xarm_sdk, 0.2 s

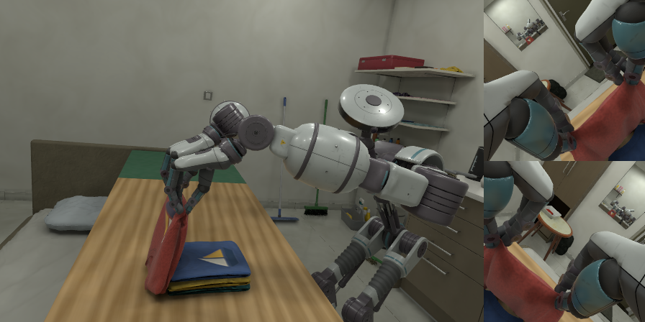R 958 -17 246, 20 -6 -98, 98 -4 20, 0, tips 22 48 154, 30 67 156, 5 60 153. L 996 120 249, 19 -5 -98, -84 51 -19, 0, tips 24 -45 154, 29 -65 155, 11 -61 155. Base. Camera 1315 824 551, -55 -81 -22, -84 54 11
right.set_servo_cartesian([957.7, -17.3, 246.2, 168.3, 2.7, 86.9])
right.set_gripper_position(0)
right.move_thumb(21.6, 48.1, 154.2)
right.move_index(29.7, 66.8, 155.9)
right.move_middle(5.2, 59.9, 153.0)
left.set_servo_cartesian([996.0, 119.9, 248.7, -168.9, 3.3, -120.9])
left.set_gripper_position(0)
left.move_thumb(24.5, -44.6, 154.1)
left.move_index(29.4, -65.3, 155.2)
left.move_middle(10.6, -60.7, 154.5)
base.move(0.0, 0.0, 0.0)

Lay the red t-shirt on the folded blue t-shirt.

right.set_servo_cartesian([932.7, -9.0, 233.9, 166.9, 3.0, 86.8])
right.move_thumb(26.4, 87.2, 135.8)
right.move_index(28.6, 38.7, 142.9)
right.move_middle(6.3, 52.0, 148.9)
left.set_servo_cartesian([970.1, 127.9, 235.3, -167.3, 3.4, -121.3])
left.move_thumb(26.0, -82.7, 137.2)
left.move_index(28.4, -41.0, 143.4)
left.move_middle(7.4, -48.9, 147.7)
base.move(-0.1, 0.1, 0.0)
